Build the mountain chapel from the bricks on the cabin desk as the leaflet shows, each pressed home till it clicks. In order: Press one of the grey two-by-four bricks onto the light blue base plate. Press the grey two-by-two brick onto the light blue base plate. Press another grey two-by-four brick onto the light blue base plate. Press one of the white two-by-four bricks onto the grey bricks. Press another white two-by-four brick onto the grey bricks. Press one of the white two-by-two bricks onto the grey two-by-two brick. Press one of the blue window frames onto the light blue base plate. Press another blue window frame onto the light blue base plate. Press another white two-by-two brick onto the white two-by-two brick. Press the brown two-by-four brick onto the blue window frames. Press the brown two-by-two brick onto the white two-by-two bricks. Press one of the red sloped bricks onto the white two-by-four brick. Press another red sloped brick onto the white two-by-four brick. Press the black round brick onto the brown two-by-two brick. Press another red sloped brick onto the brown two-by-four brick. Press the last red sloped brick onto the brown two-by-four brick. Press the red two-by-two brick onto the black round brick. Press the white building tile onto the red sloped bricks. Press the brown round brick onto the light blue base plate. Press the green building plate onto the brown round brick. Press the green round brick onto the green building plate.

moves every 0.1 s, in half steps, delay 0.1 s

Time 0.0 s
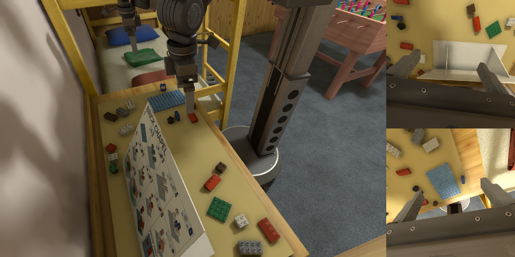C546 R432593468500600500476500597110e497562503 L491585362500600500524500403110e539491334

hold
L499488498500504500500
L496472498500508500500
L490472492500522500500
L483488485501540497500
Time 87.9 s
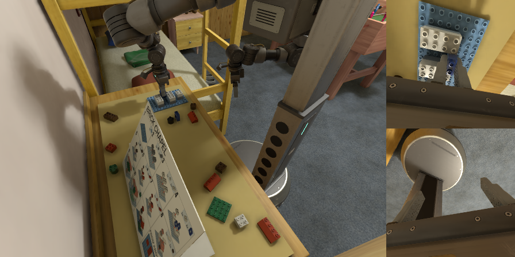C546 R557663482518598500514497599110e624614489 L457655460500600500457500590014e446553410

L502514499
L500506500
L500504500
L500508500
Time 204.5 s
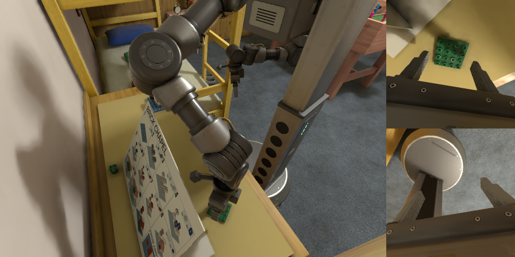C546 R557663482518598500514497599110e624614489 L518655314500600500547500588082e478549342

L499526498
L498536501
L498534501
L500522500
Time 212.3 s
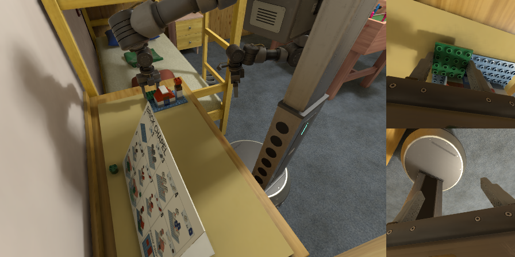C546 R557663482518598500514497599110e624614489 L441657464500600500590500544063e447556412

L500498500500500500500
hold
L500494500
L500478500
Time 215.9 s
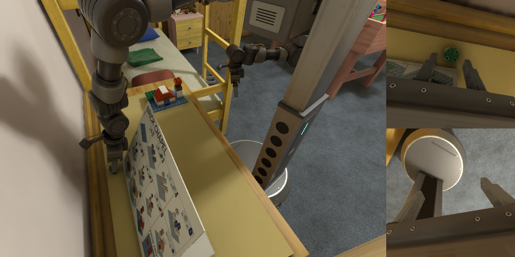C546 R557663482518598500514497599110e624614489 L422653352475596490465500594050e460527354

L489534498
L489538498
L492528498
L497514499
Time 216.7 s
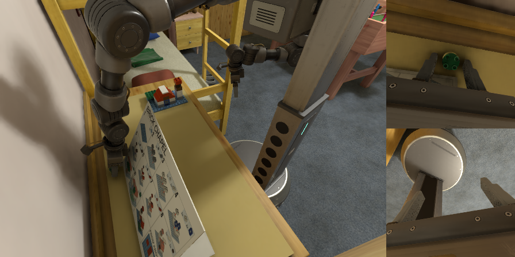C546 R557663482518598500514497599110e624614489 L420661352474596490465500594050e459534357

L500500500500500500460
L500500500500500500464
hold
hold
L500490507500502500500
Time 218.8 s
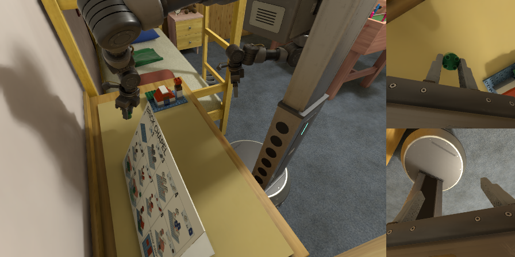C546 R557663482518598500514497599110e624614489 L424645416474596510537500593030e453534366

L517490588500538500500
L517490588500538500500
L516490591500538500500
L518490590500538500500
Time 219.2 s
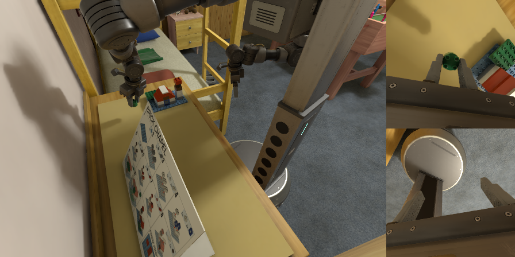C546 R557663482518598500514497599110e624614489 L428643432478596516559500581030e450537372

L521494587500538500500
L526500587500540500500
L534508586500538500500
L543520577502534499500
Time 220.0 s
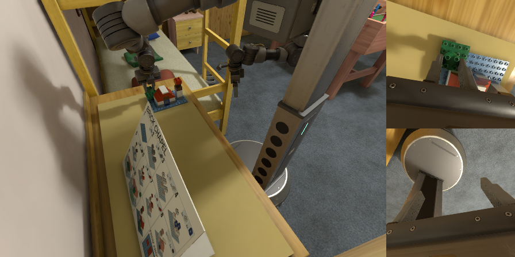C546 R557663482518598500514497599110e624614489 L441648464488596525590500544030e446549394

L501512502
L498508501
hold
L500500500
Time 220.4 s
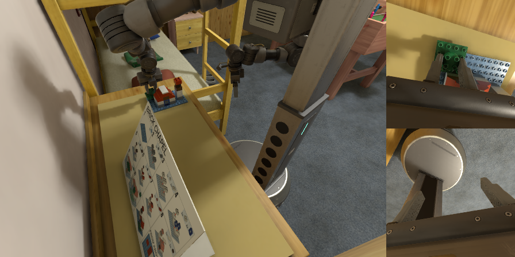C546 R557663482518598500514497599110e624614489 L441651464488596525590500543030e447550394

hold
hold
L500502500500498500500
hold
L500504500
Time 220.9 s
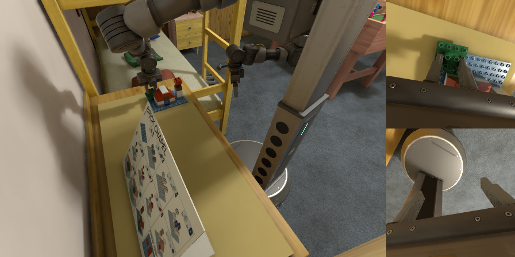C546 R557663482518598500514497599110e624614488 L441651464488596524590500544030e447550394

L500504500
L502506499
L503506501
L500508500
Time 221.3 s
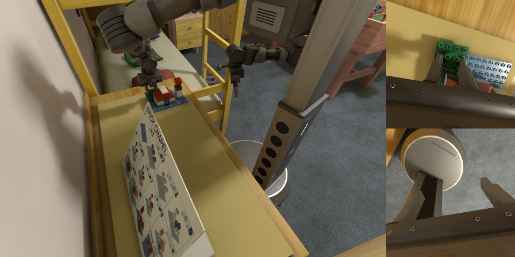C546 R557663482518598500514497599110e624614488 L441652464487596525590501544030e447550395

L500512500
L502516499
L500522500
hold
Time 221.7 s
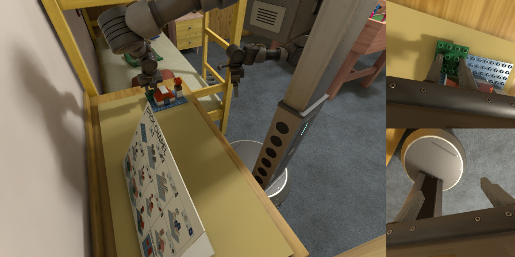C546 R557663482518598500514497599110e624614489 L441653464487596525590501544030e447551395

hold
hold
L502510499
L502502499499500498510
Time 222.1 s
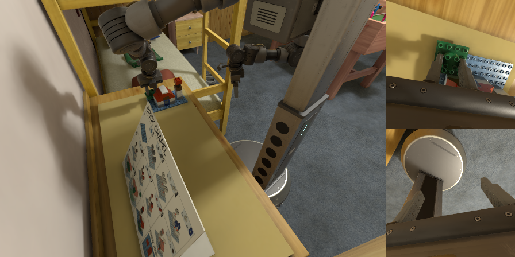C546 R557663482518598500514497599110e624614489 L441653464487596525590500544030e447551395

L502500499499500498508
hold
hold
L501496502
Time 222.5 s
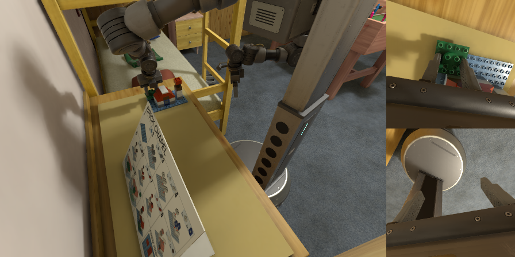C546 R557663482518598500514497599110e624614488 L441653464488596525590500544038e447551395

L502478496
L507454493500500500512
L522428497493500497500e487458499
L534412508488500493525
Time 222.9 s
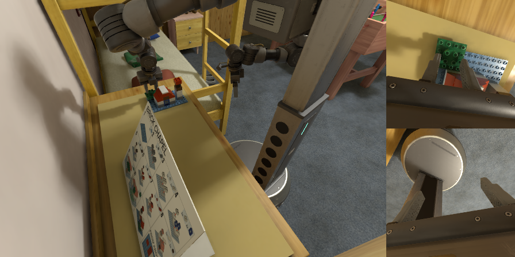C546 R557663482518598500514497599110e624614488 L443644463488597523590500544047e446546393

L544402518483500492500
L546400522482500491515
L546398522480500489500e481448568
L545398520480500489510e482430576
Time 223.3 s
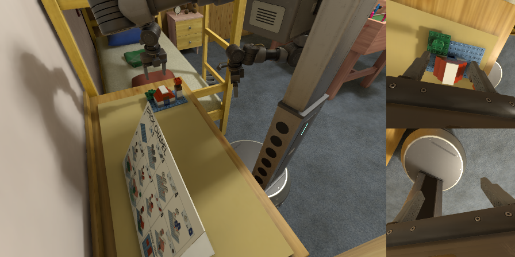C546 R557663482518598500514497599110e624614489 L452624467494599512590499544077e442537402

L540408516481500494500e485420573
L535424512484500494503e491422562
L527444511487500495500e497436548
L517464508e498450533
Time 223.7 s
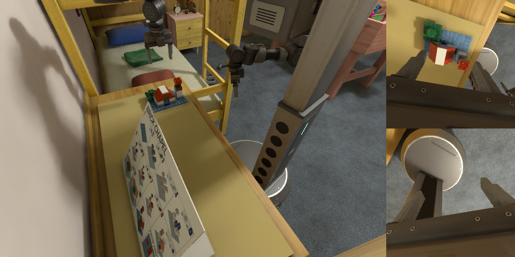C546 R557663482518598500514497599110e624613489 L460608470499600502590500544089e440522415

L508482502496500498500
hold
L502500499499500498500
L501500502
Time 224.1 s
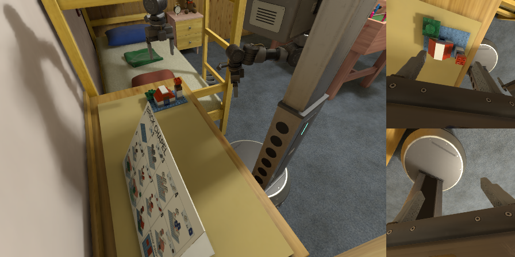C546 R557663482518598500514497599110e624613489 L461606470500600500590500544089e440518417

hold
hold
hold
hold
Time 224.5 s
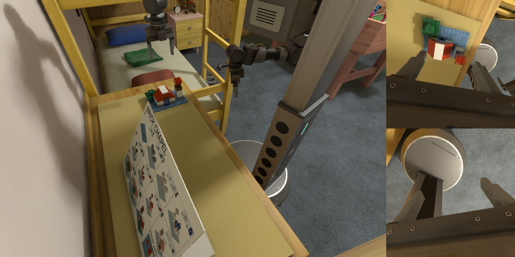C546 R557663482518598500514497599110e624613489 L461606470500600500590500544089e440518417

hold
hold
hold
hold
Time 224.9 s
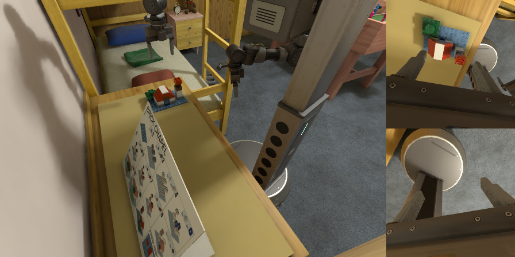C546 R557663482518598500514497599110e624613489 L461606470500600500590500544089e440518417

hold
hold
hold
hold
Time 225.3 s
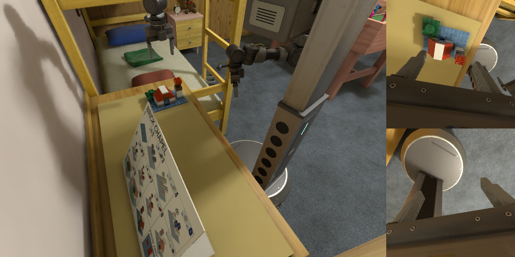C546 R557663482518598500514497599110e624613489 L461606470500600500590500544089e440518417

done
